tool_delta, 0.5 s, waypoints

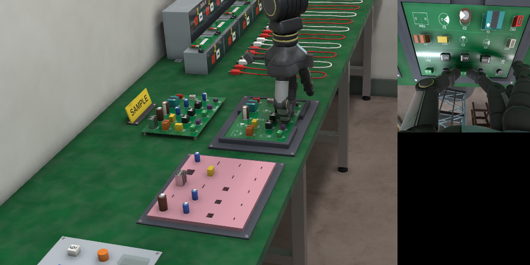R 157 704 1473, 0 100 0, 36 0 93, 12, tips 0 -19 176, 30 110 167, 0 16 178, -30 116 165. Camera 736, -4 45 89, 100 9 0

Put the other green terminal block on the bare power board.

R500500504500500500488t500504499i500500500m500494498r500501499
